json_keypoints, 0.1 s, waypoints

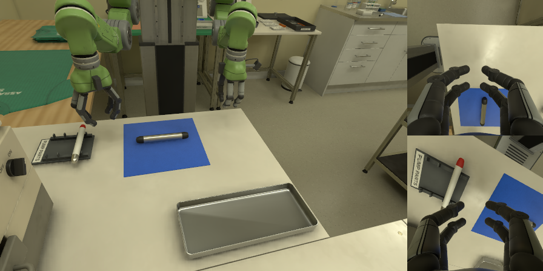R 440 -268 116, 0 1 -100, -46 89 0, 38, tips 18 -27 147, 18 27 147, -18 27 147, -18 -27 147. L 397 136 108, 0 0 -100, 100 1 0, 21, tips 18 19 147, 18 -18 146, -18 -18 146, -18 18 146. Base. Camera 1051 -143 516, -74 23 -63, 24 97 7
{"right": {"points": [439.9, -268.3, 235.9, 453.4, -293.3, 115.8, 426.8, -241.8, 116.0], "thumb": [18.4, -26.8, 146.7], "index": [18.4, 27.2, 146.8], "middle": [-18.4, 26.8, 146.8], "ring": [-18.4, -26.6, 146.7]}, "left": {"points": [397.4, 136.2, 228.5, 417.6, 135.9, 108.4, 376.9, 135.4, 108.5], "thumb": [18.4, 18.9, 146.7], "index": [18.4, -17.8, 146.4], "middle": [-18.4, -17.8, 146.4], "ring": [-18.4, 17.8, 146.4]}, "base": [0.0, 0.0, 0.000]}

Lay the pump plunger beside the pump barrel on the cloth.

{"right": {"points": [440.8, -292.8, 239.2, 449.6, -320.5, 119.3, 431.7, -265.4, 119.2], "index": [18.4, 27.3, 146.8], "middle": [-18.4, 27.0, 146.7], "ring": [-18.4, -26.7, 146.6]}, "left": {"points": [397.7, 135.0, 229.0, 418.0, 135.3, 109.0, 377.0, 134.9, 109.1], "index": [18.4, -18.2, 146.5], "middle": [-18.4, -18.1, 146.5], "ring": [-18.4, 18.1, 146.5]}, "base": [0.1, 0.1, 0.000]}
